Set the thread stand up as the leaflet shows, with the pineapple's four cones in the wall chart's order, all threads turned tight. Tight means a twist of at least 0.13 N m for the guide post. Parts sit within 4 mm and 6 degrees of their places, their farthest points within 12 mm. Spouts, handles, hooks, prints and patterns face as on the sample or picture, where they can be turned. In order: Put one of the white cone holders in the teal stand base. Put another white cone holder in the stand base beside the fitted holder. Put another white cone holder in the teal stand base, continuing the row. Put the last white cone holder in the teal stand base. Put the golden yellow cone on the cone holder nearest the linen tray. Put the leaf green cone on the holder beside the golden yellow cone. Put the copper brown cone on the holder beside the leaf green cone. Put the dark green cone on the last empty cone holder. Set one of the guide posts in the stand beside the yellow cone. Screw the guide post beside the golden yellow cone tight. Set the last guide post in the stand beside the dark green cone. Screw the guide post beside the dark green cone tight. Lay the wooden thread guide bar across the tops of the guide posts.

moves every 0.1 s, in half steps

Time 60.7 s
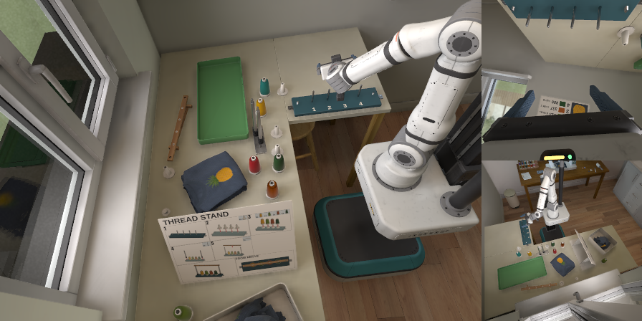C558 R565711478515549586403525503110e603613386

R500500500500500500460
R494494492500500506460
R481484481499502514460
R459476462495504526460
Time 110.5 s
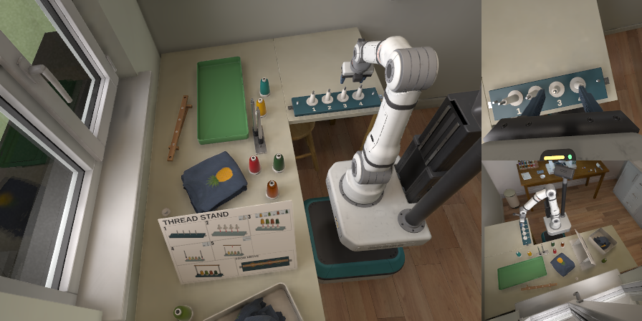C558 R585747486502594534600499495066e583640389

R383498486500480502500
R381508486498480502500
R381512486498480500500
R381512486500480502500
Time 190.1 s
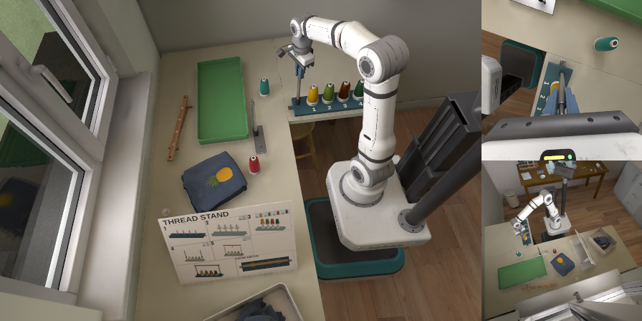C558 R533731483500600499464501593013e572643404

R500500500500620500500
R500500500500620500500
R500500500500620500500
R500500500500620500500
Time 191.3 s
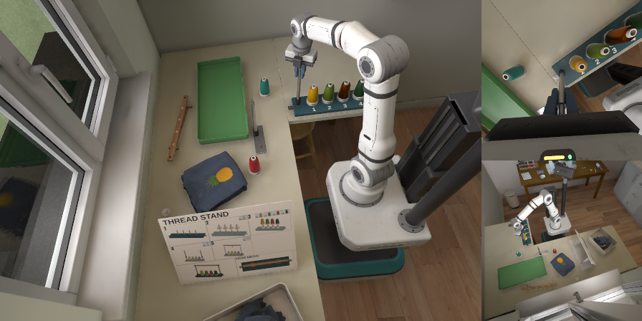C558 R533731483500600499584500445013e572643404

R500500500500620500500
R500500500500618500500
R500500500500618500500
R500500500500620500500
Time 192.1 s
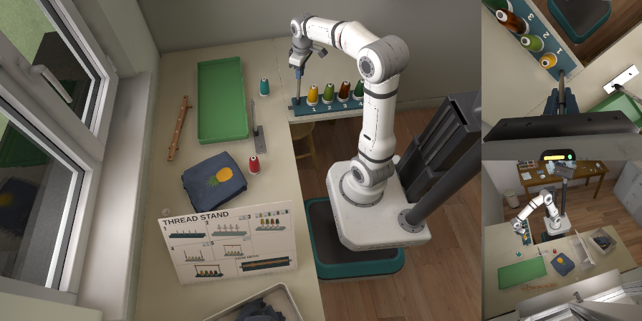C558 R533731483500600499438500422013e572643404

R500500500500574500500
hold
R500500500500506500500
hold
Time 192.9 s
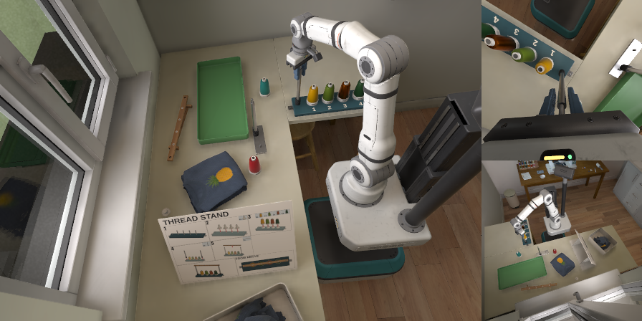C558 R533731483500600499421500438023e572643404

hold
R500500500500474500500
R500500500500428500500
R500500500500392500500
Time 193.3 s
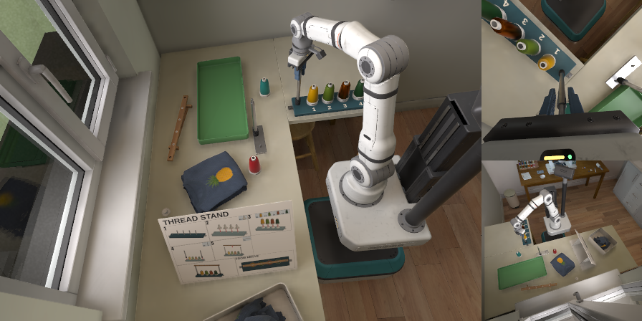C558 R533731483500600499444500417023e572643404

R500500500500380500500
R500500500500378500500
R500500500500378500500
R500500500500378500500
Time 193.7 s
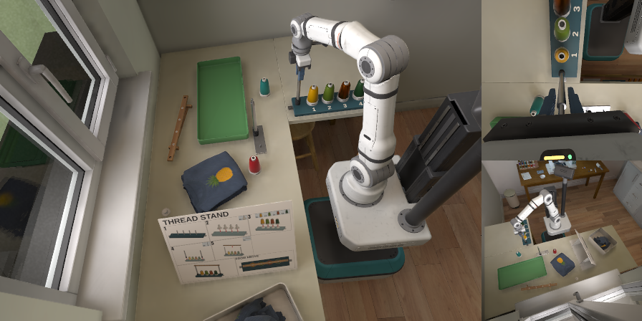C558 R533732483500600500526500403023e572643404

R500498500500378500500
R500498500500378500500
R500500500500378500500
R500500500500378500500
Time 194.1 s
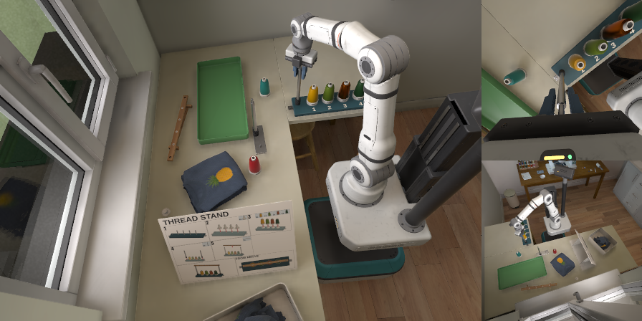C558 R533731483500600500590500456023e572643404

R500500500500378500500
R500500500500378500500
R500500500500378498500
R500500500500378498500
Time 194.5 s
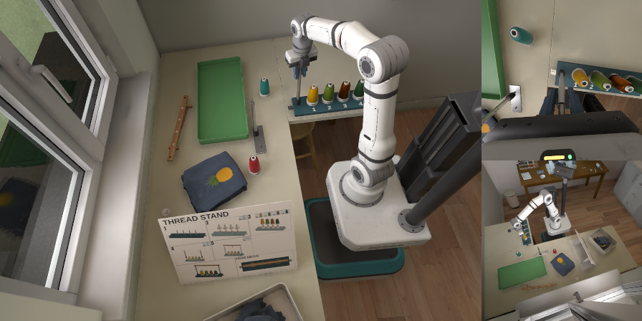C558 R533731483500600500592500538023e572643404

R500500500500378500500
R500500500500378500500
R500500500500378500500
R500498500500378500500
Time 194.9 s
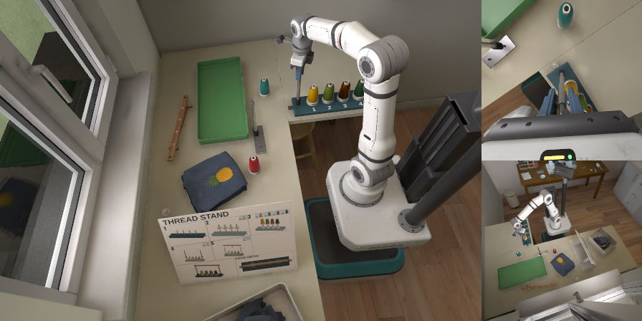C558 R533731483500600499532501595023e572643404

R500500500500378500500
R500500500500378500500
R500500500500376500500
R500500500500402500500
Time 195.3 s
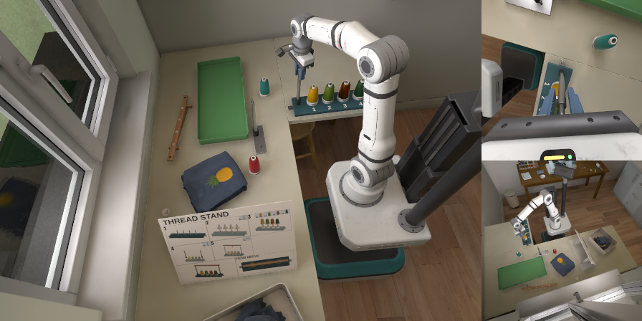C558 R533731483500600499450501587023e572644404

R500500500500448500500
hold
hold
hold
R500498500500500500485
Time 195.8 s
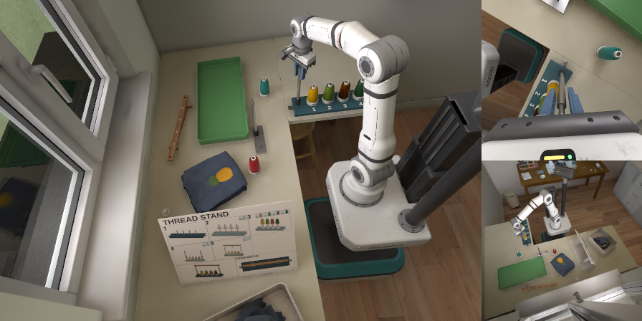C558 R533732483500600499439501579023e572644404

hold
hold
hold
hold
hold
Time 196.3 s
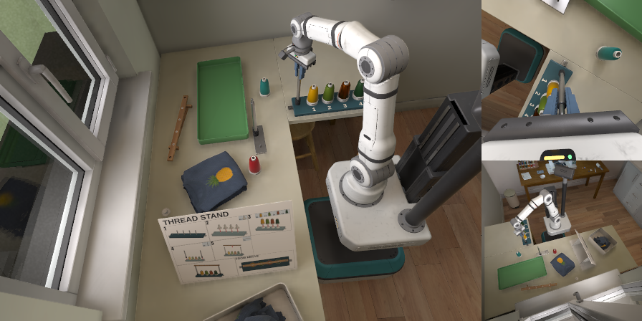C558 R533731483500600499439501579013e572644404

R500500500500522500494
R500500500500558500500
R500500500500588500500
R500500500500598500500
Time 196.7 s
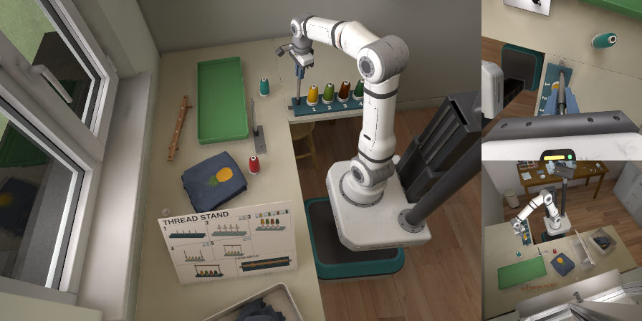C558 R533731483500600499469501595013e572643404

R500500500500598500500
R500500500500600500500
R500500500500600500500
R500500500500602500500
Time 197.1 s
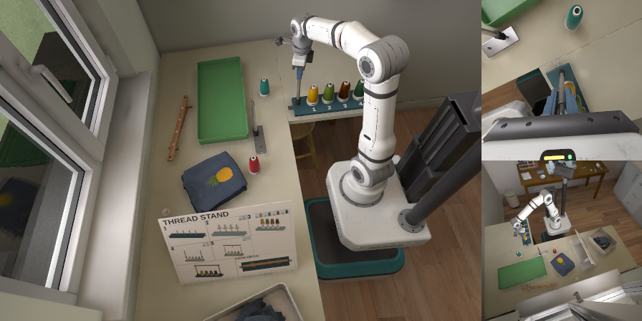C558 R533731483500600499536501593014e572643404

R500500500500602500500
R500500500500604500500
R500502500500596500500
R500502500500582500500
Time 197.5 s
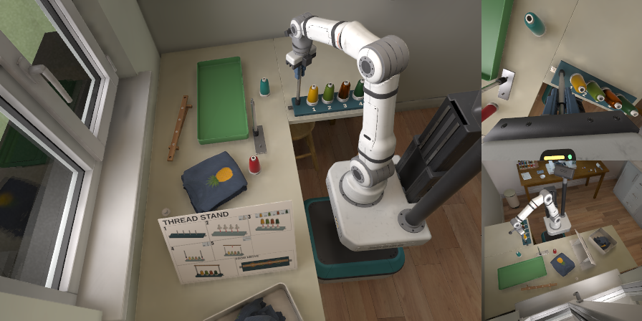C558 R533731483500600500586500550014e572643404

R500502500500564500500
R500502500500546500500
R500500500500530500500
R500500500500518500500
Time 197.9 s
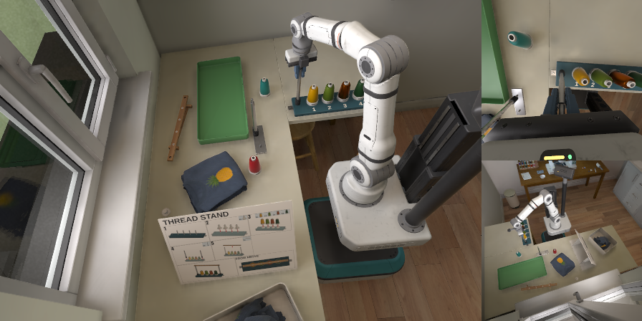C558 R533731483500600500598500521014e572643404

hold
hold
R500500500500504500527
hold
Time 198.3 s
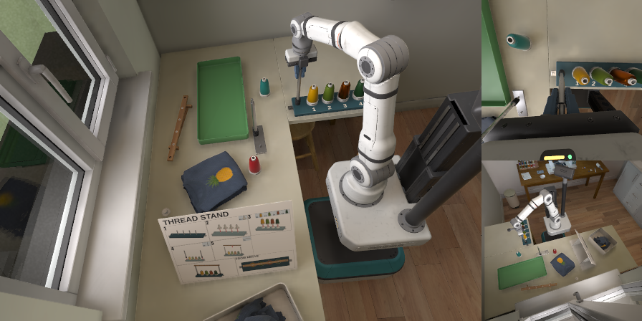C558 R533731483500600500599500516015e572643404

hold
hold
R500500500500500500500
hold
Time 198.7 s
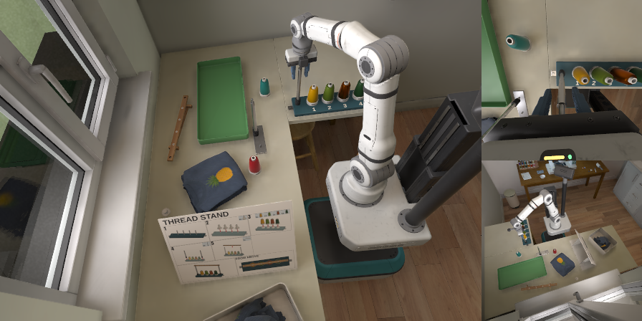C558 R533731483500600500599500515040e572643404

R500498498
R500480494500498500500
R500458488
R499432480502496500500
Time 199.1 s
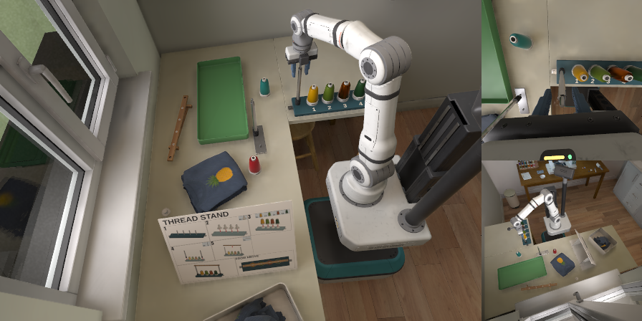C558 R533726482500600500599500516040e572643402

R495420472502494502500
R475426463504486504500
R452444454508476504500
R434464448512468506500
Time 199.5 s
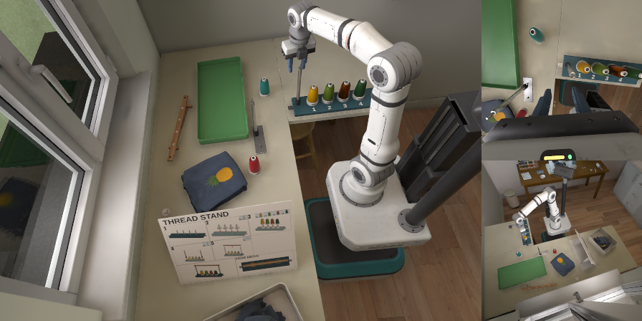C558 R526713474498600504596501528040e575641393

R426476445512464508500
R424486447512462508500
R424492449512462508500
R426494451512462510500
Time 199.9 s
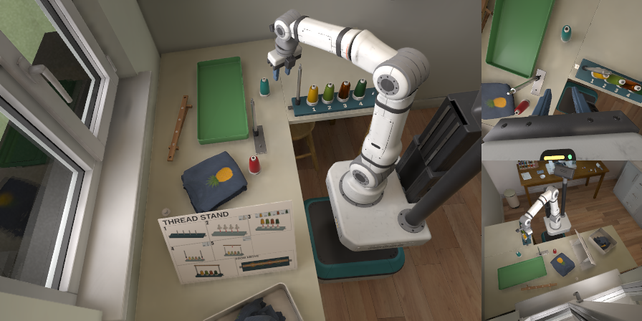C558 R511710463490599512585502552040e577640387

R426496451512462510500
R424500451512462510500
R422502449512464510500
R426506451510466510500
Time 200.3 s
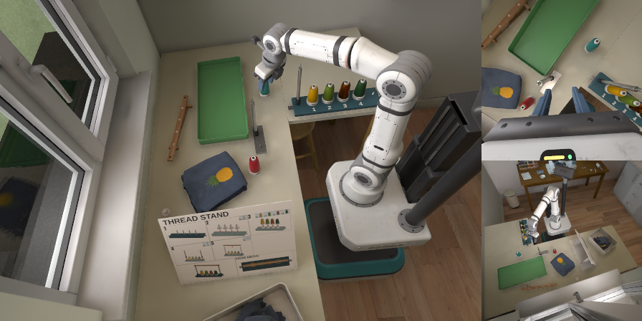C558 R496710453480597517569501573040e578640384

R432512455510470508500
R447518466506478506500
R463518477504486506500
R482514489502492504500
